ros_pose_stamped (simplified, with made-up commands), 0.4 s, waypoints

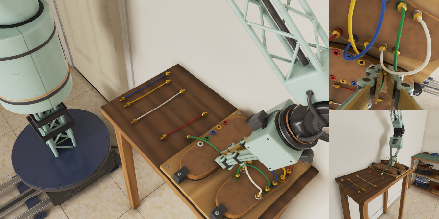R 228 -797 65, -12 45 -88, -97 -25 0, 10. Base. Camera -177 -1022 760, 42 50 -75, 76 -65 0
pose: {position: {x: 0.2279, y: -0.7973, z: 0.0653}, orientation: {x: -0.768, y: 0.593, z: 0.192, w: 0.146}}
gripper: {position: 0.0100}
base: {forward: 0.0000, left: 0.0000, turn_left: 0.000}

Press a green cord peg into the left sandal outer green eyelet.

pose: {position: {x: 0.2296, y: -0.8001, z: 0.0771}, orientation: {x: -0.767, y: 0.596, z: 0.190, w: 0.144}}
gripper: {position: 0.0103}
base: {forward: 0.0001, left: -0.0001, turn_left: 0.000}
